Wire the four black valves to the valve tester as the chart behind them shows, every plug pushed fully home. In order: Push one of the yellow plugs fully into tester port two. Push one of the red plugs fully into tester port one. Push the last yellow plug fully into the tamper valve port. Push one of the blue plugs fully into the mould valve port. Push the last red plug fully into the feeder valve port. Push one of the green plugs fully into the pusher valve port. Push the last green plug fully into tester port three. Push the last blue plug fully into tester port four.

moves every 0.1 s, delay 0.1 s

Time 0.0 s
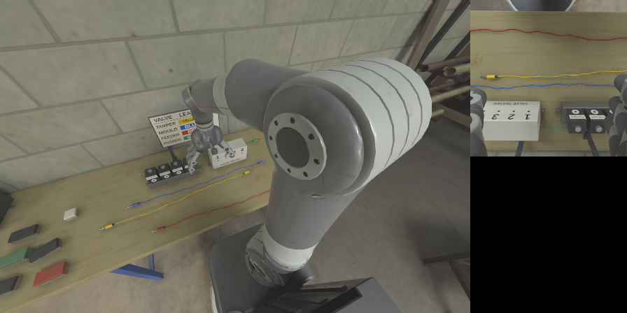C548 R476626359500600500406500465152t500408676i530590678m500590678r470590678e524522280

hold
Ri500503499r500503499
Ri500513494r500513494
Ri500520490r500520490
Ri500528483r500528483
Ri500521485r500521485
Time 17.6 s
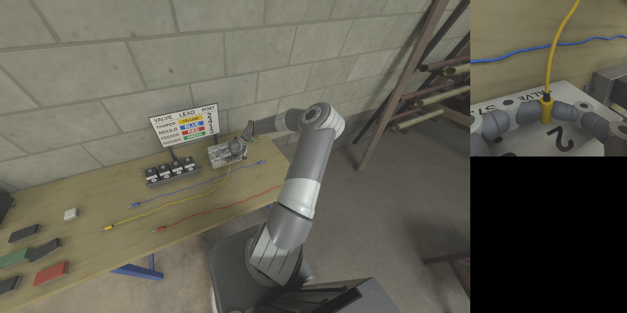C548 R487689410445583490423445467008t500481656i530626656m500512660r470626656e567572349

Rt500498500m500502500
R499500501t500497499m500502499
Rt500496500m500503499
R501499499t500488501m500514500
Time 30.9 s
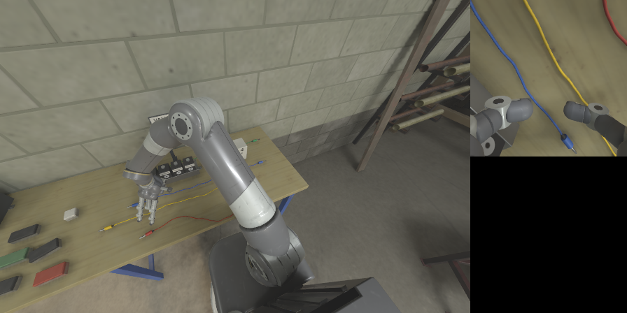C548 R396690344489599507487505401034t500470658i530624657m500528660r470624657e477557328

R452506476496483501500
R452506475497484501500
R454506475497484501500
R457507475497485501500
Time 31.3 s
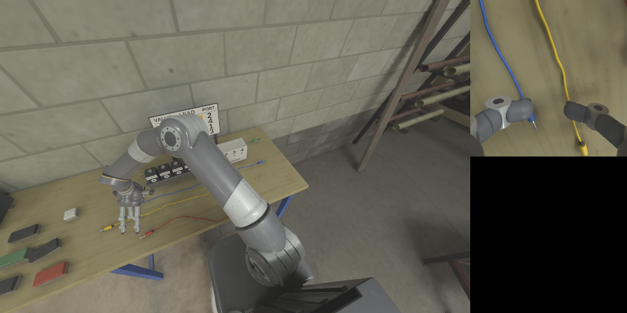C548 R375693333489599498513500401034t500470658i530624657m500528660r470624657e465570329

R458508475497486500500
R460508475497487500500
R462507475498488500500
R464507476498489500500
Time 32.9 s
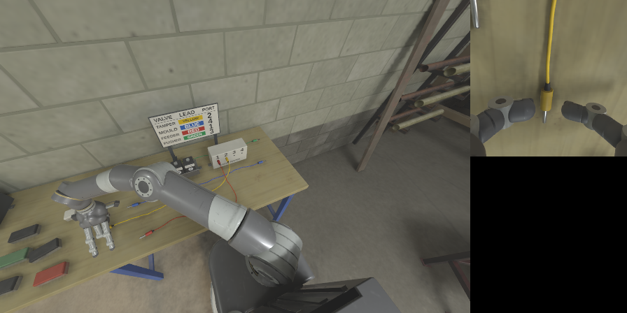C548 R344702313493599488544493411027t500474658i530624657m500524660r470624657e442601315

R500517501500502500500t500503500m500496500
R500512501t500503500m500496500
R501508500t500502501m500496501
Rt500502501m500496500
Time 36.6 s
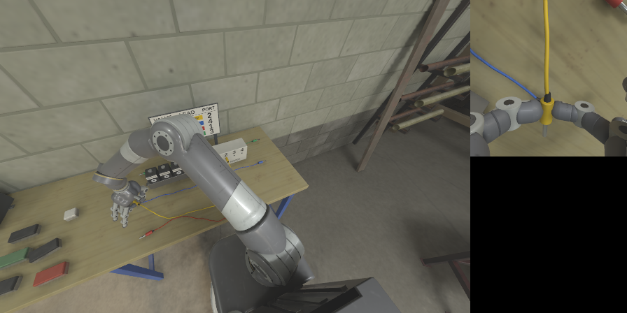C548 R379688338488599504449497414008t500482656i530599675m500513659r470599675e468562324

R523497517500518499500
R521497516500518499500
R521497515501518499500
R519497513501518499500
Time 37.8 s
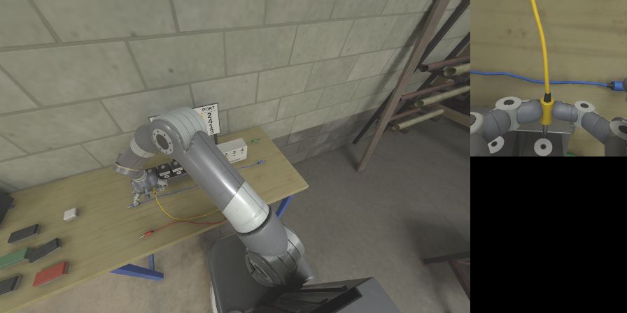C548 R393689355495599511409500459008t500482656i530599675m500513659r470599675e469559322

hold
R499500504499501500500
R497500509
R496500511498500499500
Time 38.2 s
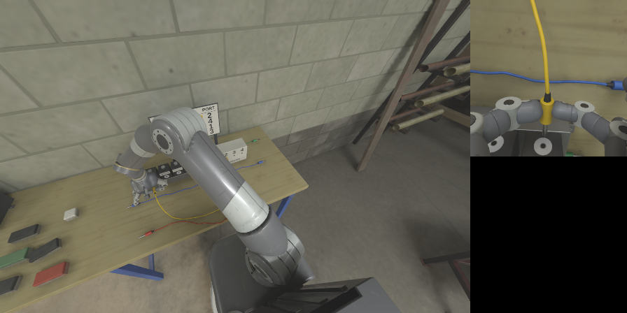C548 R392689356495599511408500460008t500482656i530599675m500513659r470599675e469560323

R495500511498500499500
R496500509
R497499508
R497499509
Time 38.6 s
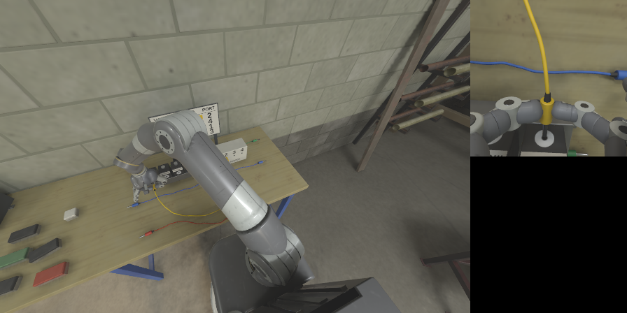C548 R390689360496600509408500460008t500482656i530599675m500513659r470599675e468563326

R496500512
R496500513
R495499515
R496500515
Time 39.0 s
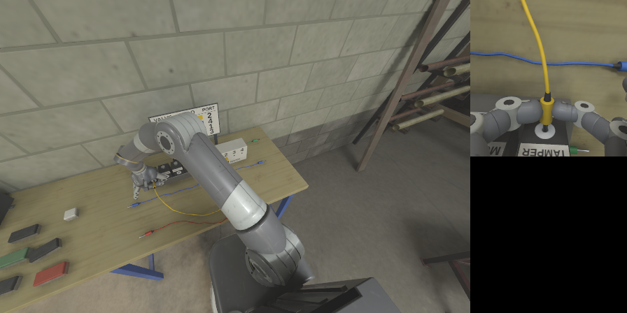C548 R389689365496600509408500460008t500482656i530599675m500513659r470599675e467566328

R495499515
R496499515
hold
hold
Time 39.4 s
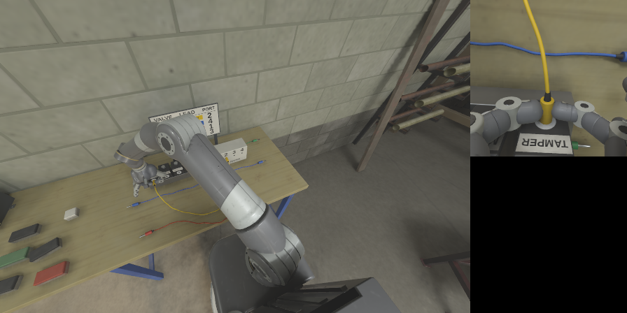C548 R388689368496600509408500460008t500482656i530599675m500513659r470599675e467568329

R499499506
hold
Rt500511495m500481489
R500499503t500504499m500493497
R501499501t500499500m500501500
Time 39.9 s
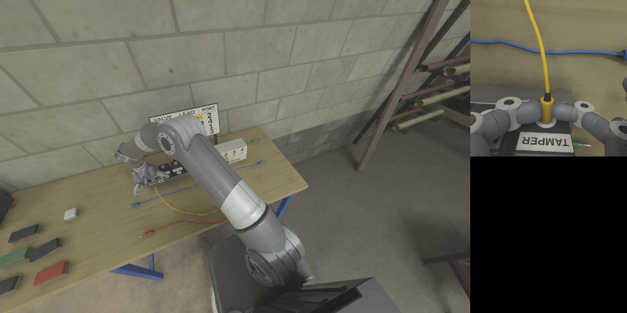C548 R388689368496600509408500460008t500481656i530599675m500513660r470599675e467567329

Rt500498500m500501500
R501500501t500496499m500502499
Rt500495500m500503499
R501499500t500490500i500512492m500513499r500512492
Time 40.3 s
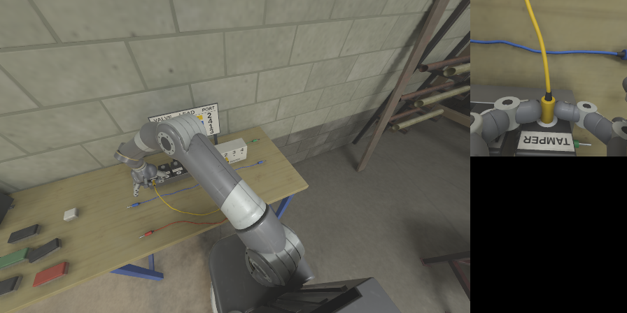C548 R388689367496600509408500460014t500479656i530599675m500516660r470599675e467567328

R501492498t500493501i500515491m500514499r500515491
R501484495i500516490m500509500r500516489
R500478492500496500500i500514489m500502501r500515489
R498477490500492500500t500499501r500511491
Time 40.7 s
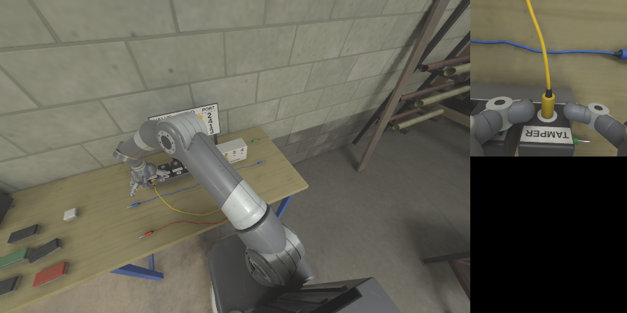C548 R388684366496600509409500459034t500472657i530616665m500529659r470614665e469563327

R494477491500487501500
R491480490499483501500i500507494r500503497
R491483490499482500500
R490486491499482500500r500501499
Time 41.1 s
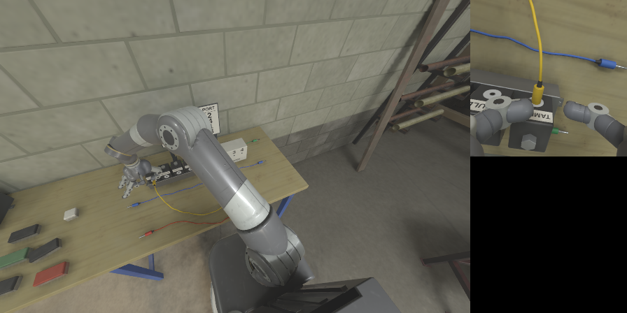C548 R385675361493599507420499441034t500471657i530619662m500528660r470624658e472559326

R490487491500481501500i500504496
R491489491500481501500
R491492491499482501500i500503497
R491494492499482501500i500503497
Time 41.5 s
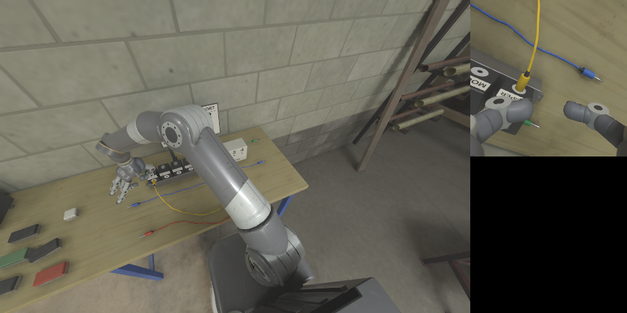C548 R381670358490599505440498420034t500471658i530621660m500528660r470624657e473559327

R491496492499482501500
R491498492499482501500
R491502492499481500500
R491505492499481500500i500503497
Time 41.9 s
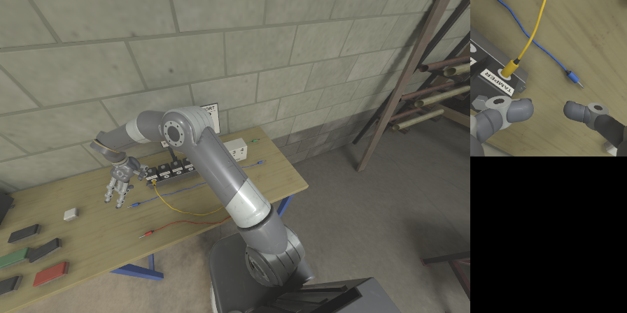C548 R377668354489599500465496406034t500471658i530621661m500528660r470624657e472562329

R491510491499482501500
R491514491499482501500
R491519492499482501500i500503497
R490524491499482501500
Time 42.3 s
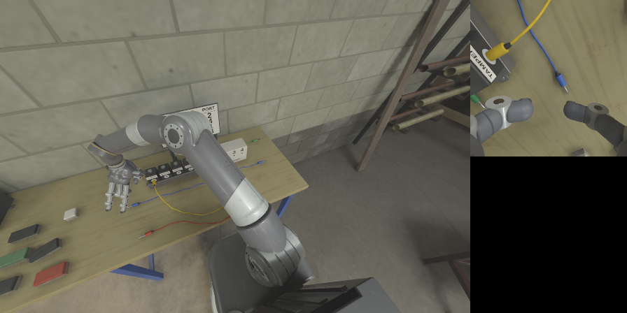C548 R373673350489599495493495400034t500471658i530620662m500528660r470624657e469568332

R490529491499481501500i500503497
R490533490499481500500i500503497
R489537490500482500500i500503497
R490539491500484501500i500503497
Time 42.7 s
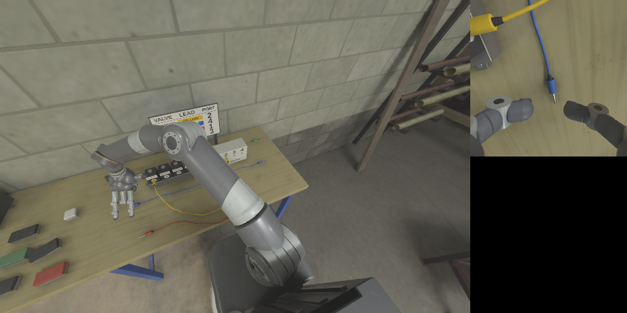C548 R368687345491599491522493403034t500471658i530617663m500528660r470624657e462580334

R493531494499487501500
R496520496499492501500i500505496
R498509498500496500500i500506495
Ri500505496
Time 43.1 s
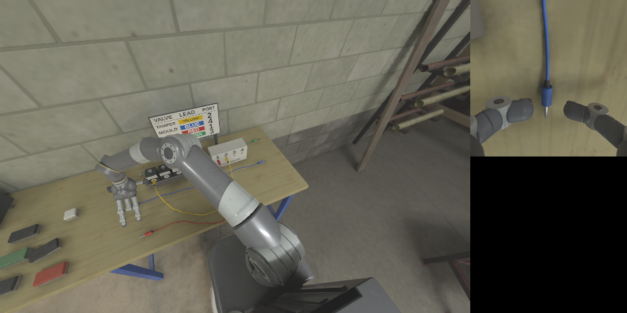C548 R366699343492599488538492408034t500471658i530617664m500528660r470624657e459589334

Ri500505496
Ri500505496
Ri500505496
hold
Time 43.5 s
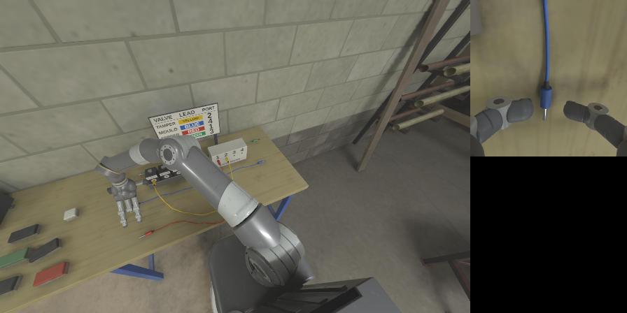C548 R365699343492599488538492408034t500471658i530622659m500528660r470624657e459588334

R500504500t500505500m500495500
R500512501
R501517501m500495500
R501518501t500503500m500495500
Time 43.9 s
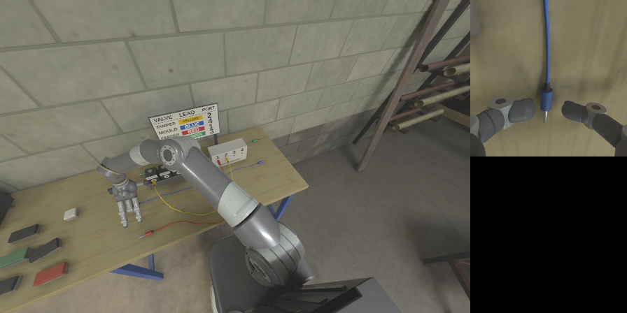C548 R365702343492599488538492408026t500474658i530623659m500524660r470624657e458591335

R500514500m500495500
R500509500t500503500m500495500
R501508498m500495500
R501507498t500502502m500495500
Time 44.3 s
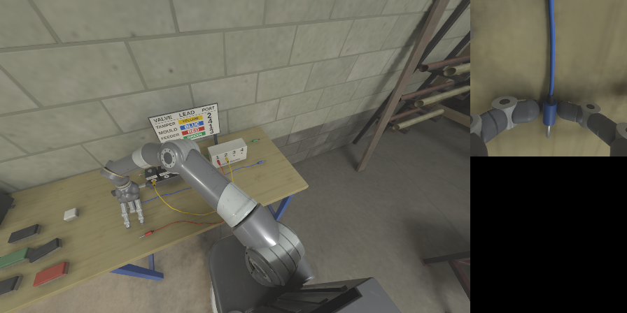C548 R365706344491599489538493408017t500478656i530623659m500518660r470624657e457593335

Rm500495500
Rt500502502m500495500
Rt500500501i500501499m500496498r500500501
Rt500507497i500498501m500487492r500494505
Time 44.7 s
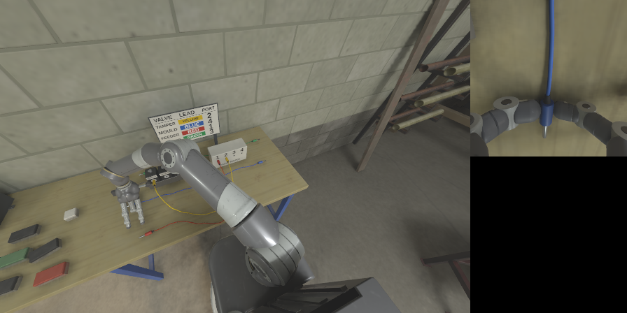C548 R365706344491599490538494408012t500479656i530623659m500514660r470624657e457593335

R501505497t500512494i500495504m500479486r500493506
R501501497t500514494i500492506m500477485r500490508
R501495497499500500500t500515494i500494505m500477486r500494505
R501487499i500494504m500477486r500496503
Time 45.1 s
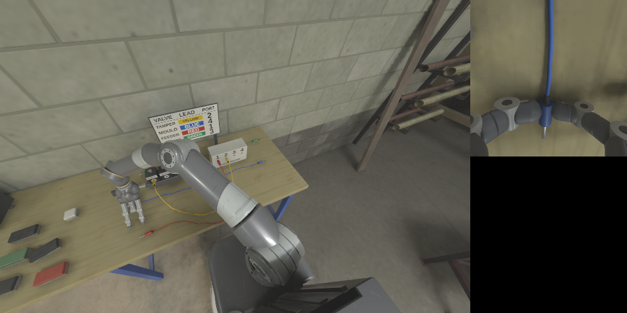C548 R365706343492599489538493408008t500481655i530614666m500512658r470613667e458592335

R500481500t500515493i500496503m500476485r500498501
R500479499r500498501
R500483500i500496503r500498501
Ri500498501m500475484r500495503
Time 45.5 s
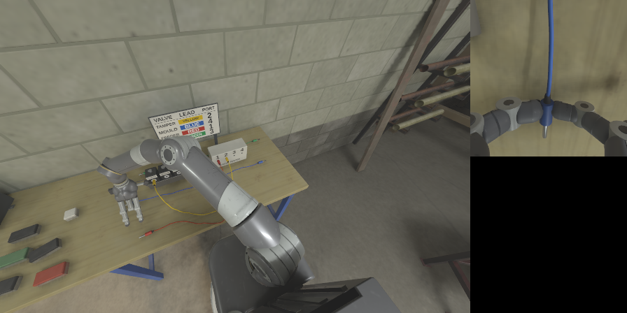C548 R365698343491599489538493408008t500482656i530610669m500513659r470609670e459587334

hold
R500500500r500495503
R500499500i500497501r500496502
Ri500496502
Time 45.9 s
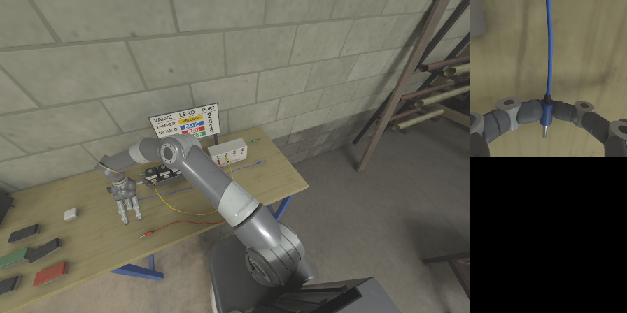C548 R366697343492599489538493408008t500481656i530607670m500513659r470604673e459587334

Ri500495503r500497501
Ri500494503r500497501
R500499500r500496502
Rr500496502
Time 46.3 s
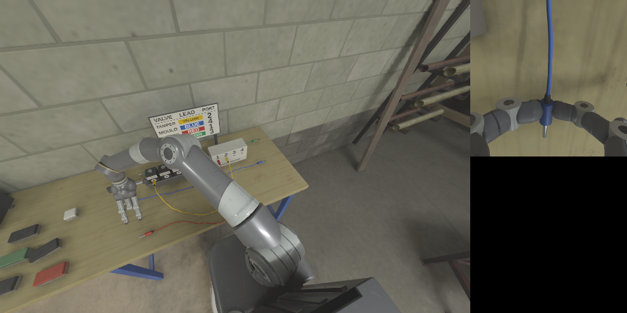C548 R366697343492599489538493408008t500481656i530600674m500513659r470599674e459587334

Ri500497501r500496502
Ri500497501
Ri500509495r500509495
Ri500516491r500516491
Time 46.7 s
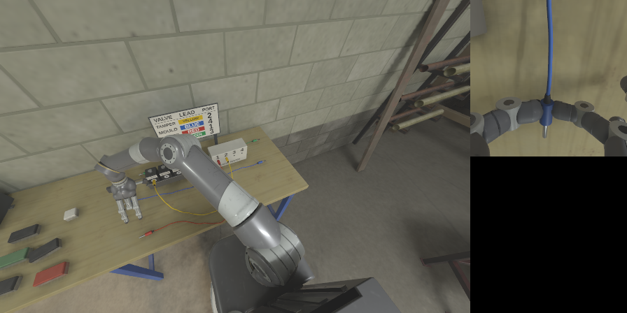C548 R365697343492599489538493408008t500481656i530598675m500513659r470597675e459587334

Ri500516491r500516491
Ri500515490r500515490
Ri500514489r500514489
Ri500512490r500512490
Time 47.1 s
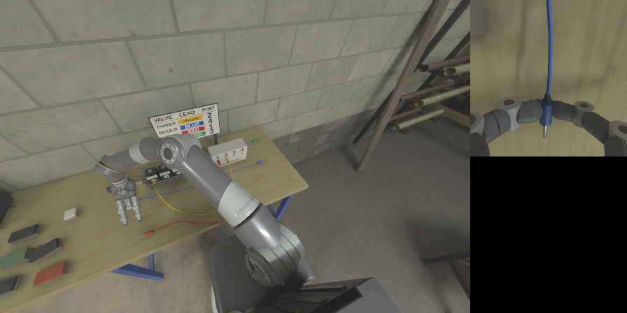C548 R365697343492599489538493408008t500481656i530618662m500513659r470617663e459587334

Rr500509492
hold
hold
hold
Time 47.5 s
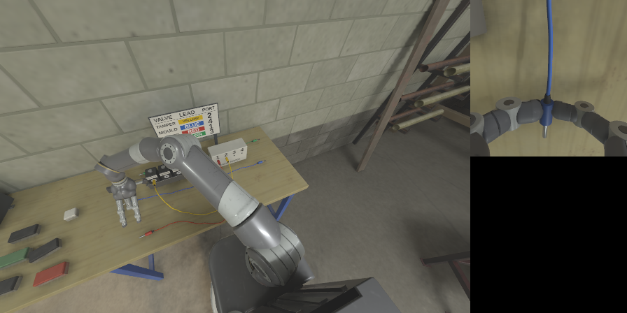C548 R365697343492599489538493408008t500481656i530626656m500513659r470626656e459587334

R505495499499503500500
R510489497498506499500
R517480494497511499500
R522474492495515499500
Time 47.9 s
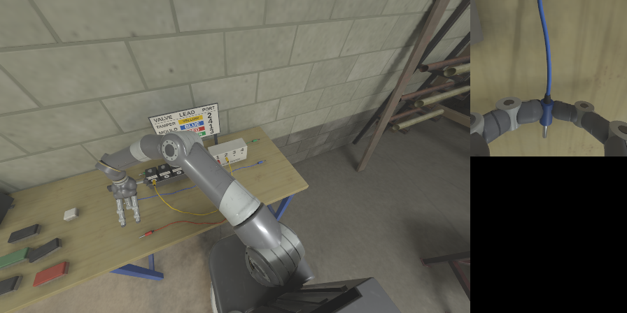C548 R370693342491599487529490405008t500481656i530626656m500513659r470626655e463581335

R524473494494517499500e525473507
R523475496494517499500e526476507
R522479498493517499500
R521481500493518499500
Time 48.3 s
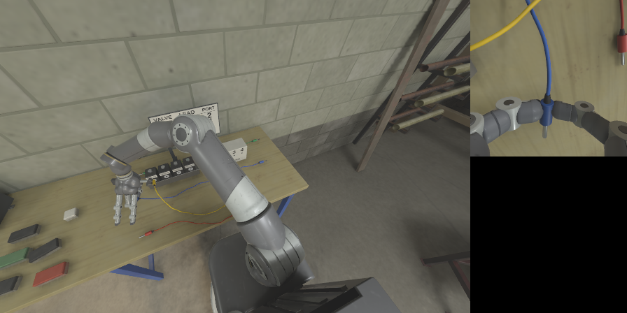C548 R379682340488597481504481402008t500481656i530626656m500513659r470626655e475569338

R519485504494518500500
R517488506494517500500
R516492508493517501500
R515494511494518502500
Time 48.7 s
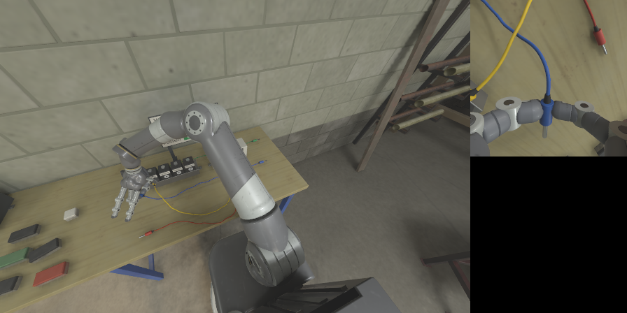C548 R387676342481595477477473407008t500481656i530626656m500513659r470626655e485563340

R514497514494518502500
R513499514494517502500
R513502514495517502500
R513502514495518503500
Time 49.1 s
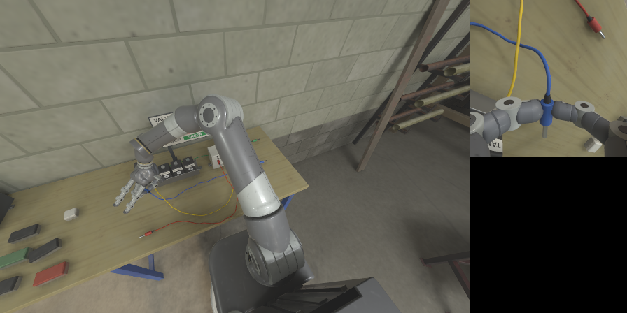C548 R393676348472593475454464419008t500481656i530626656m500513659r470626655e493560342

R515503513495518504500
R516505513495517504500
R516507511496517504500
R517508509496517504500
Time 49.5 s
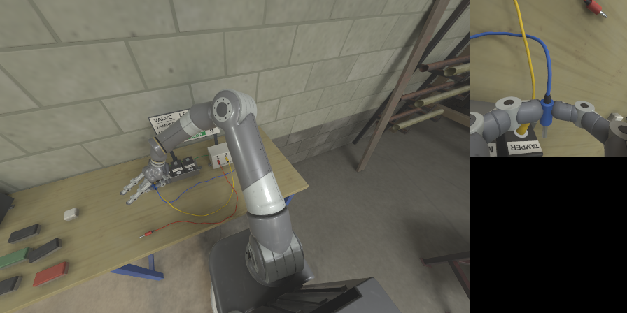C548 R399678354460589478436456437008t500481656i530626656m500513659r470626655e503558344

R519510507496518504500
R519512507497518505500
R518515509498517505500
R515517512498515504500
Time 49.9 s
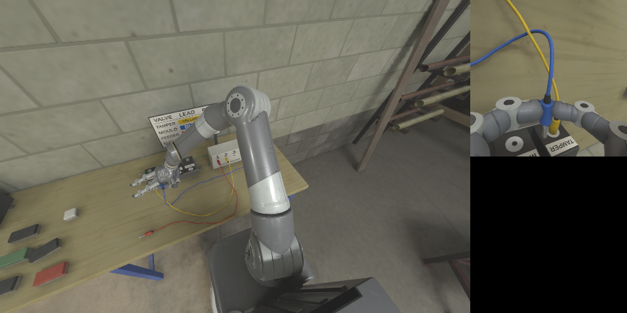C548 R407683357449585486425448458008t500481656i530626656m500513659r470626655e512557347

R507516514498510503500
R499512514
R497507509500501500500
hold
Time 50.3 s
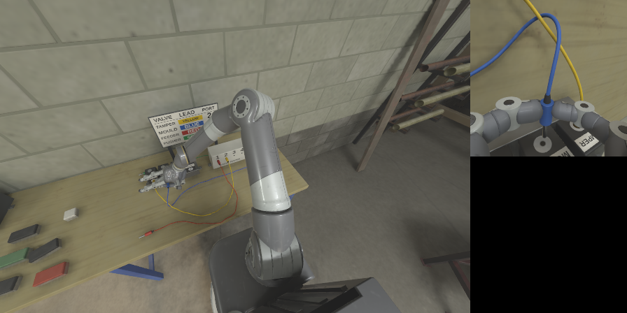C548 R408688363446583489423445466008t500481656i530626656m500513659r470626655e513562350

R500500499501500500500
hold
hold
R499500505
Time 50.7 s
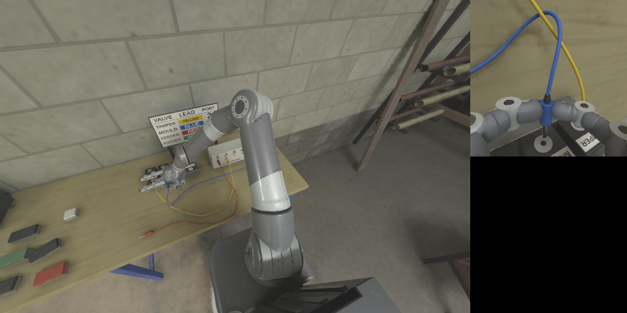C548 R408688363446583490423446466008t500481656i530626656m500513659r470626655e513561350

R497501509501501501500
R496501510
R496500509
R496500510
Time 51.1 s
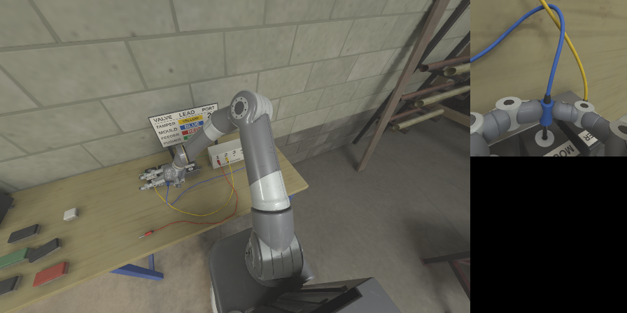C548 R406689367445583491423445466008t500481656i530626656m500513659r470626655e513563351

R496500511
R496500513
R495499515
R495499517
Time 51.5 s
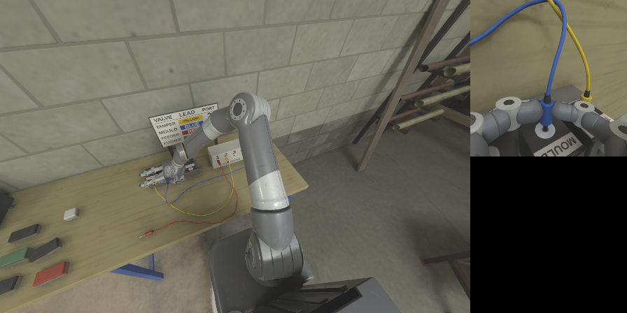C548 R404689371445583491423445466008t500482656i530626656m500513659r470626655e511565353

R495499517
R495499516
hold
hold
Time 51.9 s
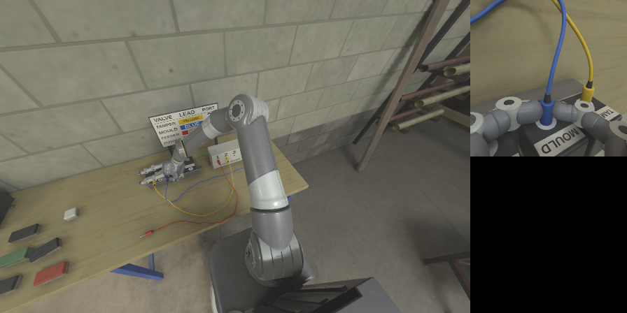C548 R403689374445583491423445466008t500482656i530626656m500513659r470626655e511567354

hold
R500500504t500511495m500480489
R501500501t500504499m500493497
Rt500499500m500499500
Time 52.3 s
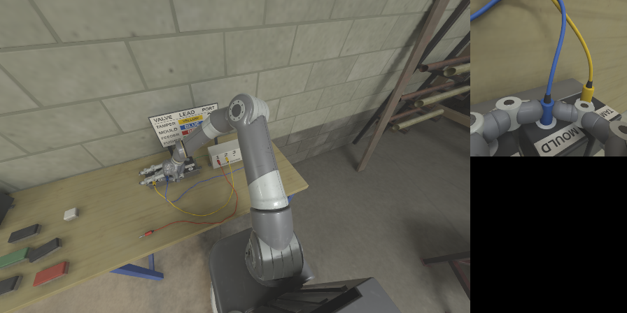C548 R404689373445583492423445466009t500481656i530626656m500513660r470626655e511566353

R500500501t500498499m500501499
Rt500496499m500502499
R501499501t500496500m500503499
R505494499t500489501i500499500m500513500r500499501
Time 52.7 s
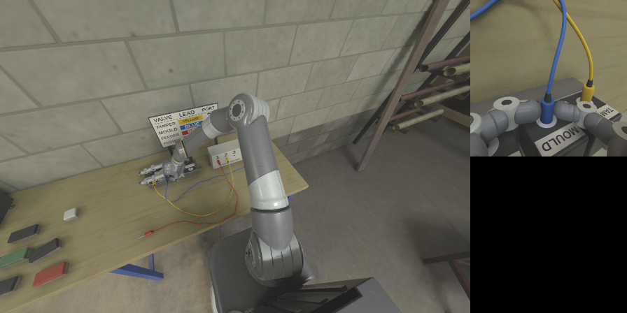C548 R404688374445583491423445466015t500478656i530626656m500516660r470626655e512566353

R509488496500499500500t500492502i500499501m500515500
R510483491500496499500m500509500
R508482487501492497500t500498501m500502500r500499501
R502485480502487496500
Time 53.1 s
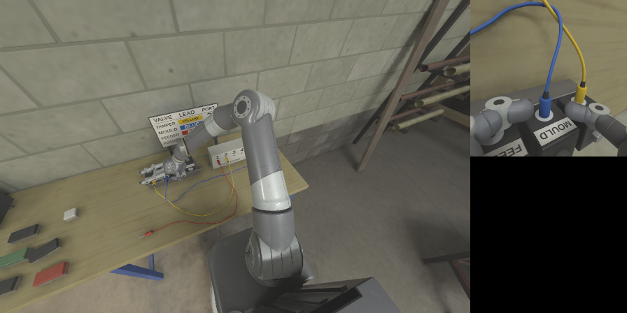C548 R407682370447584489425447461035t500470657i530625656m500528660r470625656e515561350

R496489475502483495500
R494492474502482495500
R494493474503482495500
R495493475504482496500
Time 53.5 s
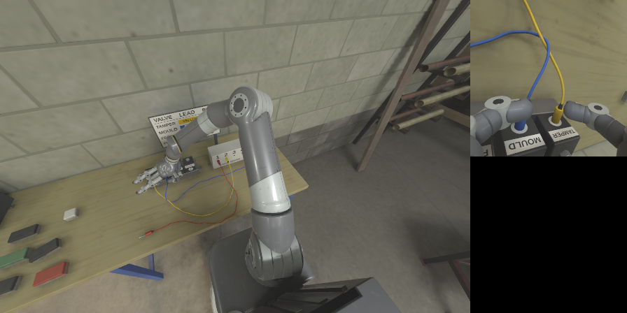C548 R406678359457588480434454440034t500470658i530625657m500527660r470625657e510558346

R495493475504482496500
R495495475503482496500
R495497476504482496500
R495498476504482497500
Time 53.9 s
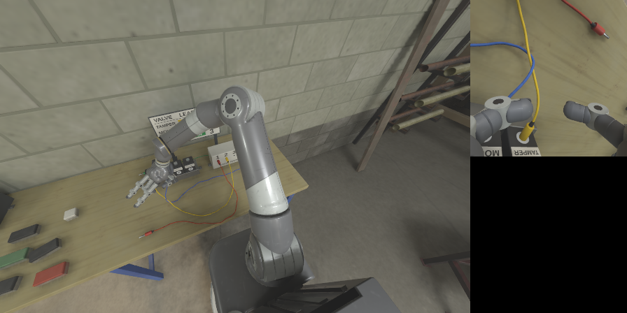C548 R404676348468592475451462421034t500470658i530625657m500527660r470625657e504556343

R495498476504482497500
R495499477505482497500
R495500478505482498500
R495502477505482498500
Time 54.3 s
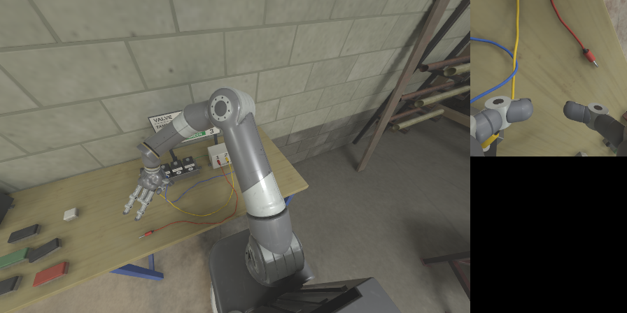C548 R402676338479594475474470408034t500470658i530625657m500527660r470625657e498556341

R496505476505482498500
R495508476506482499500
R495512475506482500500
R495515474505482500500
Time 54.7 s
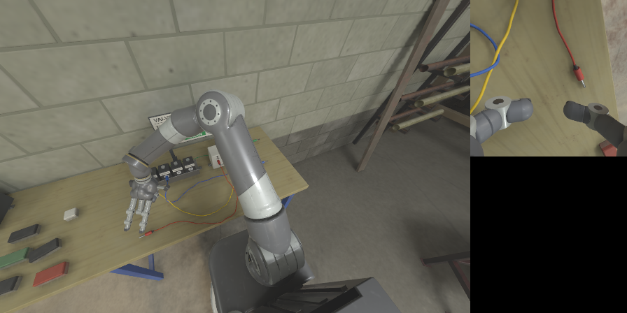C548 R400679327487597478500478402034t500470658i530625657m500527660r470625657e490556337

R496518474505483500500
R496521474506483500500
R496524473506482501500
R495527473505483502500
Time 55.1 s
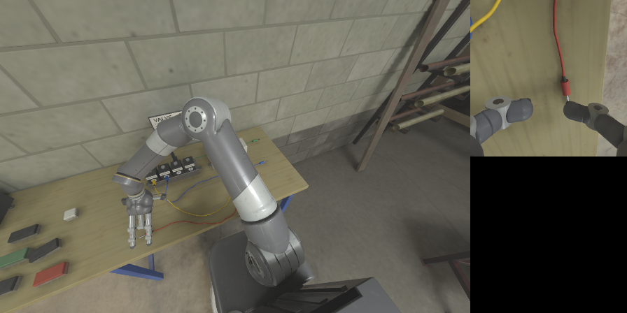C548 R398688315492598484527486405034t500470658i530625657m500527660r470625657e481559334

R496528475505484502500
R497521481504487501500
R498513486502492501500
R499506494501497501500
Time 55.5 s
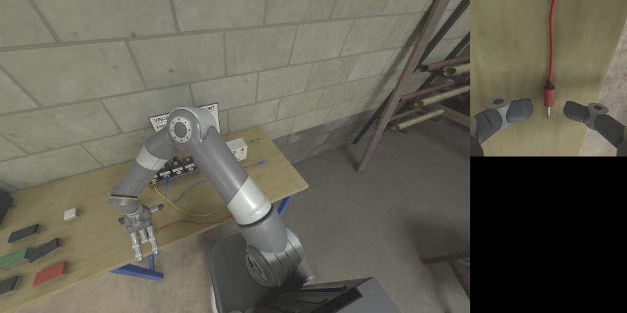C548 R397698307493599488545492411034t500470658i530625657m500527660r470625657e473563331

hold
hold
R500507500500500500500t500506500m500496500
R500515501500499500500m500495500
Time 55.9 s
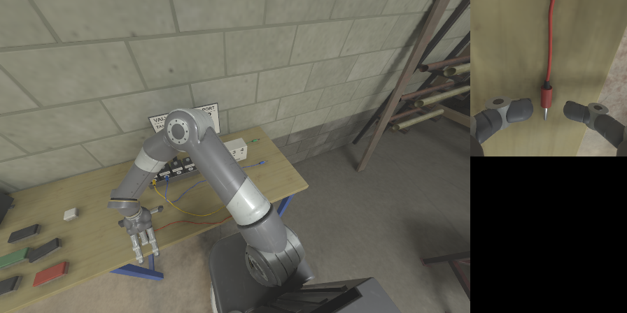C548 R397700306493599488546493411032t500471658i530625657m500527660r470625657e472564331

R500519500m500495500
R500517500t500503500m500495500
R500512500t500502500m500495500
R501507500m500495500
